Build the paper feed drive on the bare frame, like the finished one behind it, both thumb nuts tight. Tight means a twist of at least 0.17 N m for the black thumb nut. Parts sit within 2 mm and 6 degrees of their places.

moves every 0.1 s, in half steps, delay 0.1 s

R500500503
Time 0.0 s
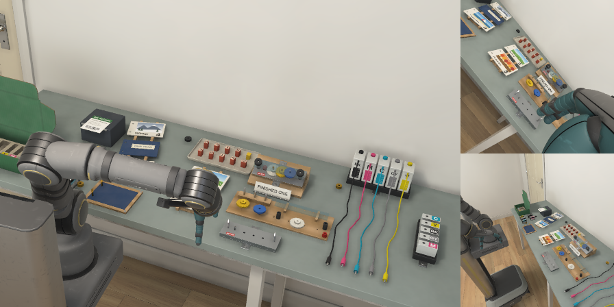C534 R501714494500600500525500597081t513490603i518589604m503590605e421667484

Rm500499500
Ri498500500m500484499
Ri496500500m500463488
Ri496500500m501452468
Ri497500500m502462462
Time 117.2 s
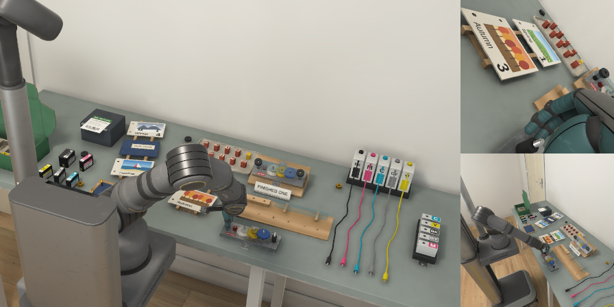C534 R518781574500600501507499600022t513522605i520557605m505557605e491679500

R501470502t500491500i500509500m500509500
R511452507t500491500
R533440515499504498500
R563442527499508498500
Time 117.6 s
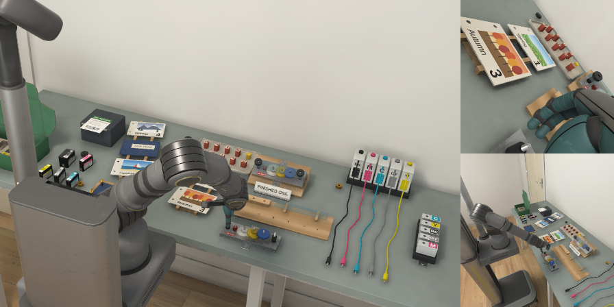C534 R519775575500600500507500600037t513515605i520565605m505565605e488676500

R591454537500512500500
R610470544498514501500
R620482547498516501500
R623490550500516500500
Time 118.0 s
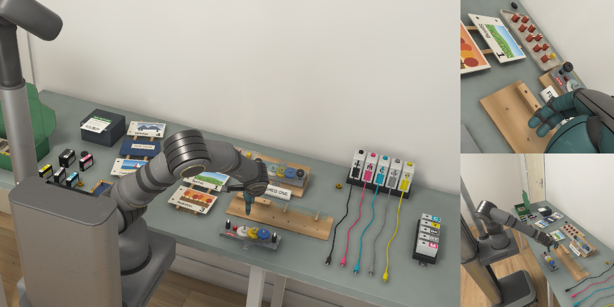C534 R538767582500600499515501599040t513513605i520566605m505566605e492676510

R624494549500516500500
R623500547499516498500
R620508547499516498500
R609518543500516497500
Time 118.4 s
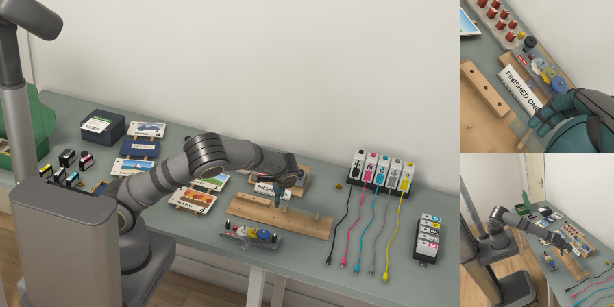C534 R560767590499600499525501597040t513513605i520566605m505566605e502685520

R594532537500514497500
R571542527500510497500
R545548518
R522542508500504500500
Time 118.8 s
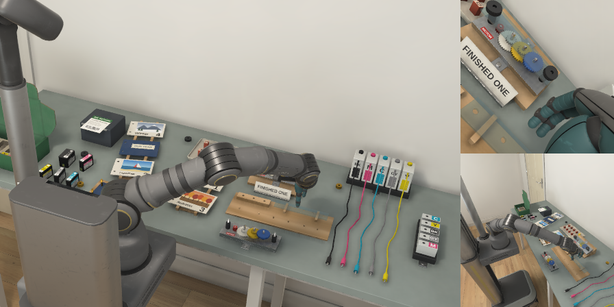C534 R573772596499600499531501595040t513513605i520566605m505566605e508695527

R508526504
hold
hold
R500500500
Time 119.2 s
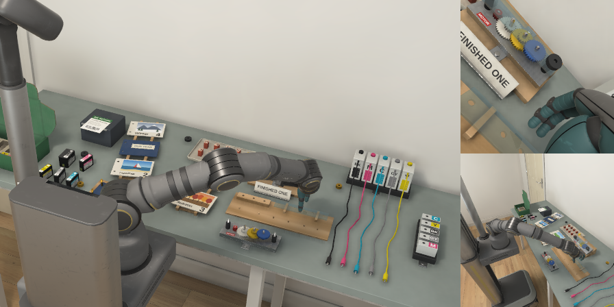C534 R575776596499600499532501595040t513513605i520566605m505566605e510700530

hold
R500506503500500497500
R500520510500498497500
R500532513
R500536510
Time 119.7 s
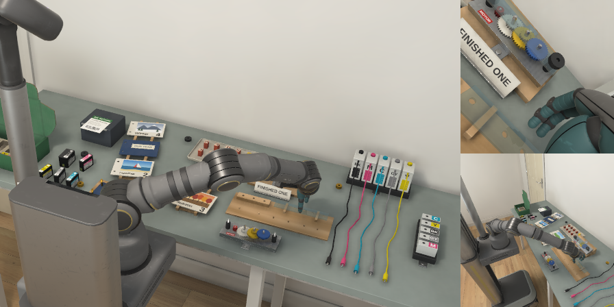C534 R575779598500600499531501595040t513513605i520566605m505566605e510702530

R501530504
hold
hold
hold
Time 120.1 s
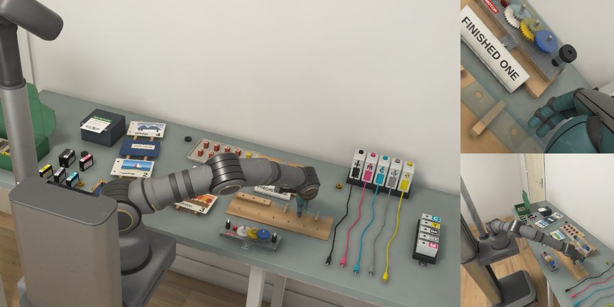C534 R575783598501600499531500595040t513513605i520566605m505566605e511704531

Rt500503500i500498500m500498500
Rt500506500i500495500m500495500
hold
Rt500505500i500495500m500495500
Rt500505500i500495500m500495500
Rt500499500i500495500m500495500
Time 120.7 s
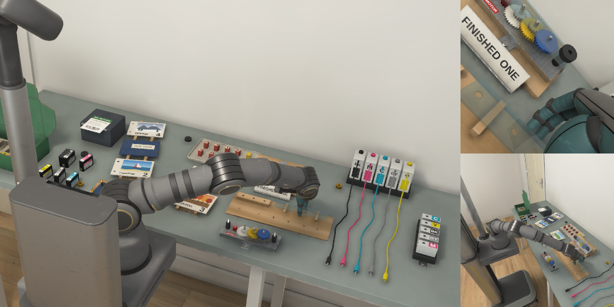C534 R575783598501600499531500595030t513518605i520561605m505561605e511704531

Rt500504499i500499500m500499500
Rt501510497i499498499m500498498
Rt501517496i499496499m500496498
Rt501514497
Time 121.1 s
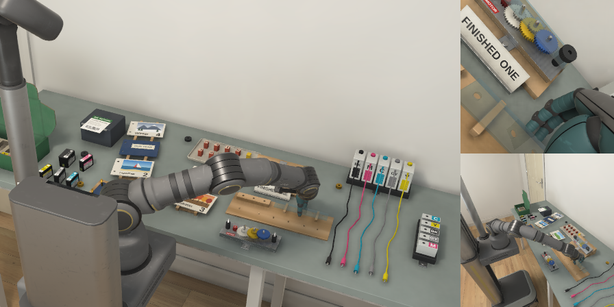C534 R575783598501600499531500595028t513519604i520560605m505560605e511704531

Ri499493498m500493498
hold
hold
R496482498
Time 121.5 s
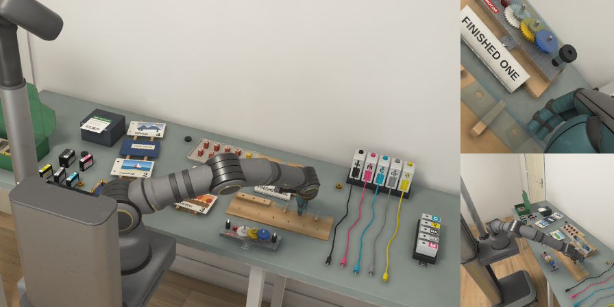C534 R575783598501600499531500595027t513520604i520560605m506560605e511704531

R489464493
R470450478
R449450462
R426454444500502500500
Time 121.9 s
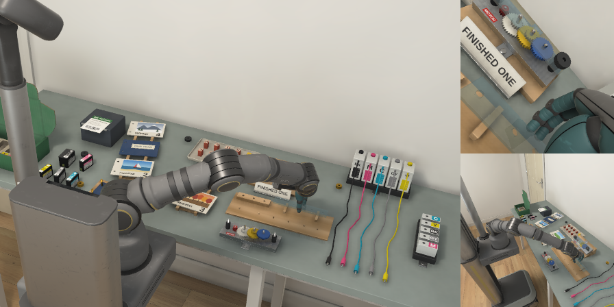C534 R572777596501600500531500595027t513520604i520560605m506560605e508696526

R412460435
R404468429
R401474428
R404480429500502503500
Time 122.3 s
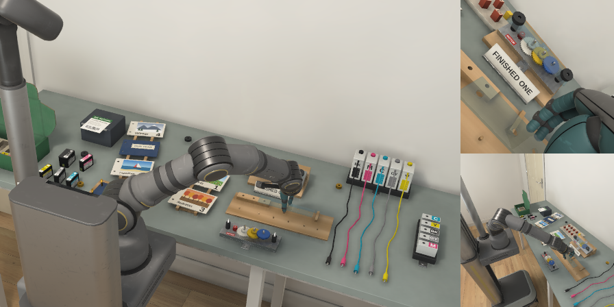C534 R556770584501600500532500595027t513520604i520560605m506560605e498681514

R406486432
R416494437
R427506448
R450520463
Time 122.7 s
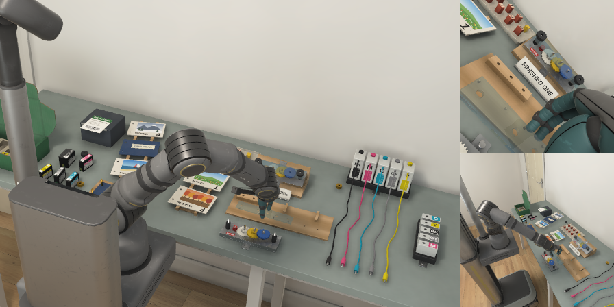C534 R542768573501600500533500594027t513520604i520560605m506560605e489674507

R471530480500500500500
R488526492
hold
hold
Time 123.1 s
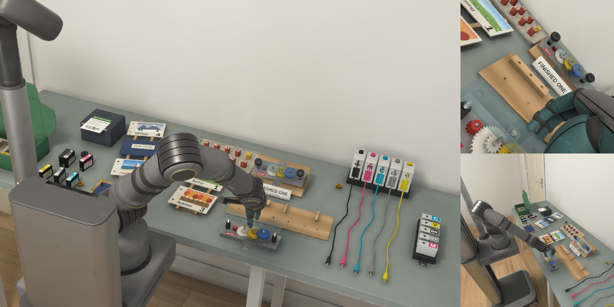C534 R535773568501600500534500594027t513520604i520560605m506560605e487674502

hold
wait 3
R500504500
R500508500500498500500
R500512500
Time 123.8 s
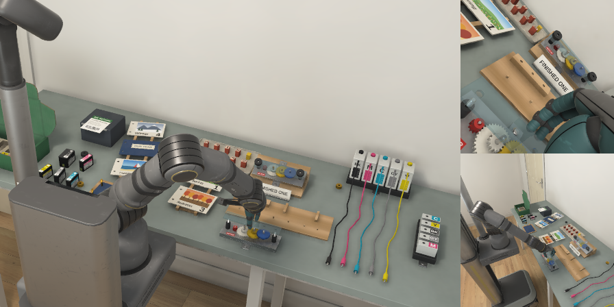C534 R535773568501600500533500594027t513520604i520560605m506560605e487674502

R501510502
R501508502
hold
R498504501
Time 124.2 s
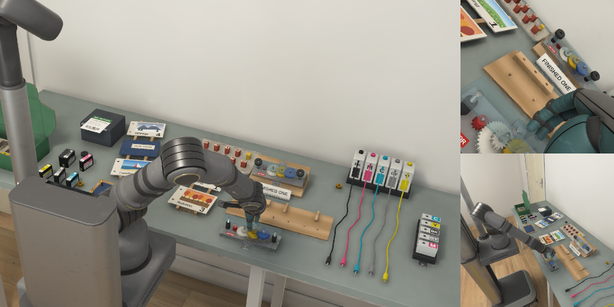C534 R535775568501600500533500595027t513520604i520560605m506560605e488676501

R498504501
hold
R501502502
R501504502
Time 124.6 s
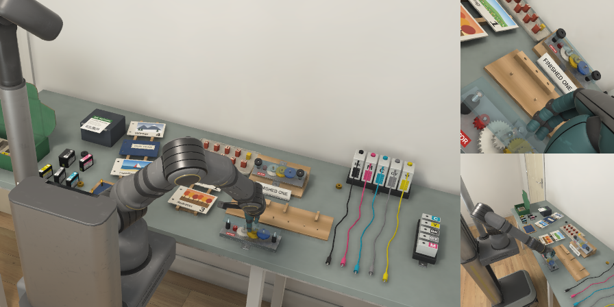C534 R535776568501600500533500595027t513520604i520560605m506560605e489676501

Rt501513497i500494499
R500504500
R500508500
R498512501
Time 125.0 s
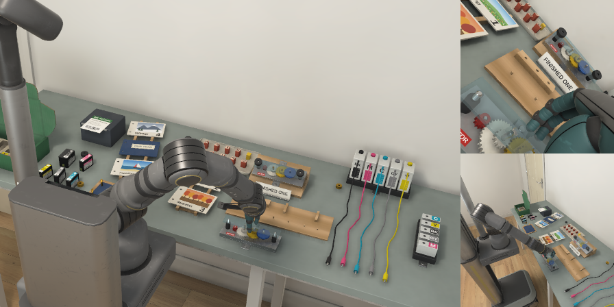C534 R535777568501600500533500595027t513520604i520560605m506560605e489676501

R500514503
hold
R501504502
hold
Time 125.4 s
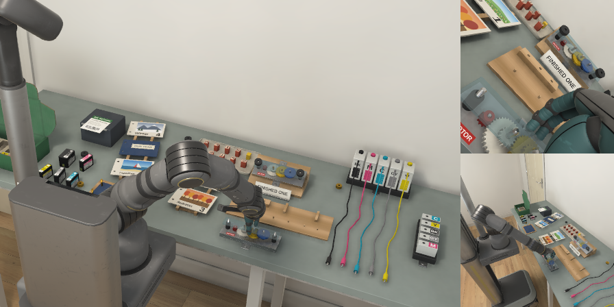C534 R535778568501600500533500595027t513520604i520560605m506560605e490678501

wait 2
Rt501512497i500495499m499494498
Rt500505499i500498500m500497499
Rt500499500i500501500m500501500
Rt500499500
Rt500498500i500502500m500502500
Rt500498500i500502500m500502500
Rt500496500i500504500m500504500
